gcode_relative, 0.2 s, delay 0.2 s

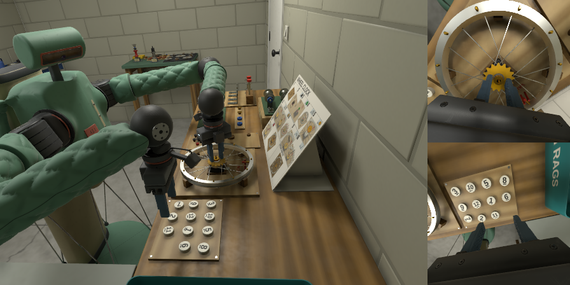R 582 -465 128, 0 0 -100, 1 -100 0, 62. L 668 -150 60, 0 1 -100, 85 53 0, 28. Base. Camera 779 -947 559, -13 87 -48, 99 10 -8

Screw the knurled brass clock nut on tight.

T2 G91 G1 X0.3 Y0.3 Z-0.4 A-0.4 B0.1 C20.6 S27.9
